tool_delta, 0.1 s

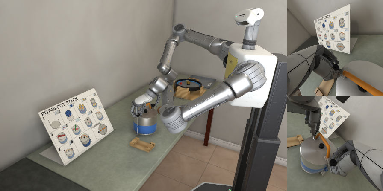R 88 674 1466, 0 99 -13, -100 0 -1, 21, tips 15 32 135, 26 69 136, 6 67 135, -11 44 71. L -9 673 1315, -6 99 13, 92 0 40, 21, tips 16 -33 134, 26 -70 135, 7 -70 136, -11 -43 71. Base. Camera 822, 1 39 92, 100 -4 0

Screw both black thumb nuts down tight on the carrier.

R502500500499501509485t500502498i499500499m500500500r500500499 L500500500499499510483t500500499i499500500m500501499r500500499 B500500500
